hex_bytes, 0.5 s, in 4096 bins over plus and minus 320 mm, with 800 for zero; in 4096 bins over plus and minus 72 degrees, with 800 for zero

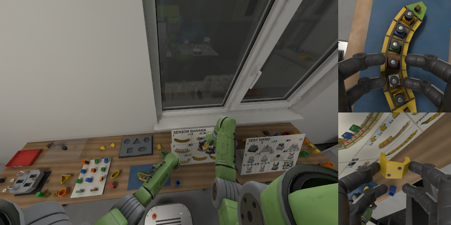R 242 712 344, -21 98 -5, 78 14 -61, 38, tips 18 -27 146, 18 27 147, -18 19 145, -18 -19 145. L -107 886 218, -51 86 -10, -21 0 98, 23, tips 19 20 130, 18 -19 130, -18 -19 130, -18 20 130. Base. Camera 923, 0 73 69, 100 0 0

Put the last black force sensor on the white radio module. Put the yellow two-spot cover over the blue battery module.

73D6E78387977D467ED0C8008008008008008008008008008008008008CC8AB7357B97CB889D16800800800800800800800800800800800800800800800
